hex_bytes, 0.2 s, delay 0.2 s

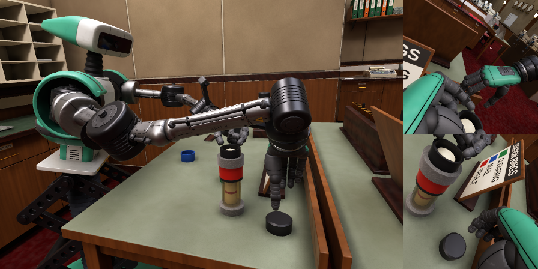R 139 258 450, -1 100 0, 31 1 95, 68, tips 15 5 124, 21 88 125, 4 89 125, -13 89 122, -27 89 109. L 62 182 573, -17 32 -93, -99 -1 17, 20, tips 15 -22 124, 15 -68 126, 7 -45 63, -10 -42 56, -22 -42 51. Base. Camera 1171, -2 27 96, 100 6 0

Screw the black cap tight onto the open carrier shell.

7EF89C89E80180374D49D8008008008008008008008008008008008008008008007EB7FD7467E87DA7FB8647FE85E8017FF7908017FA80182A80080081A800808814800800800
